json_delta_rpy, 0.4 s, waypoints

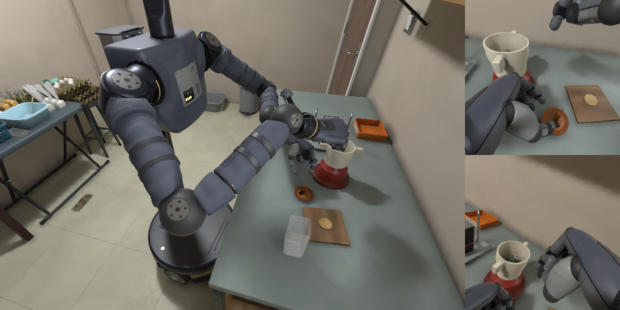R 590 -8 1034, 20 45 -87, 88 32 36, 0, tips 21 44 80, 18 47 124, 6 44 74, -10 40 66, -22 39 60. L 536 -11 903, 28 -61 -74, -91 -42 1, 19, tips 15 -22 124, 15 -70 125, 6 -43 74, -10 -40 66, -22 -39 60. Base. Camera 518 -604 1428, -29 71 -64, 93 37 -2

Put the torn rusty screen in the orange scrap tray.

{"right": {"position": {"x": -0.8, "y": 0.2, "z": 0.3}, "thumb": {"thumb_x": 0.0, "thumb_y": 0.2, "thumb_z": -0.2}, "index": {"index_x": -0.1, "index_y": 0.6, "index_z": 0.5}, "middle": {"middle_x": -0.1, "middle_y": -0.4, "middle_z": 0.2}, "ring": {"ring_x": 0.1, "ring_y": -0.1, "ring_z": 0.7}, "little": {"little_x": 0.3, "little_y": -0.5, "little_z": 0.6}}, "left": {"position": {"x": 3.8, "y": -2.3, "z": -0.5}, "rotation": {"roll": 0.0, "pitch": -0.1, "yaw": -0.1}, "grip": 0.22, "thumb": {"thumb_x": 0.0, "thumb_y": 0.8, "thumb_z": 0.1}, "index": {"index_x": -0.1, "index_y": -1.5, "index_z": 0.0}, "middle": {"middle_x": 0.1, "middle_y": -0.1, "middle_z": 0.2}, "ring": {"ring_x": 0.1, "ring_y": -0.1, "ring_z": 0.2}, "little": {"little_x": 0.2, "little_y": -0.1, "little_z": 0.2}}}
